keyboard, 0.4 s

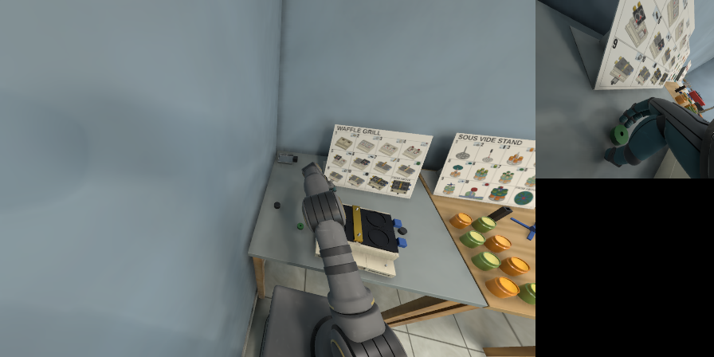R 277 679 561, 0 100 0, 97 0 24, 44, tips 12 11 105, 20 68 106, 6 67 105. Base. Camera 694, 0 71 70, 100 0 0

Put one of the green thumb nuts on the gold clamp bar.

> x12 thumb 0 6 0 index 0 -9 1 middle 0 -7 0
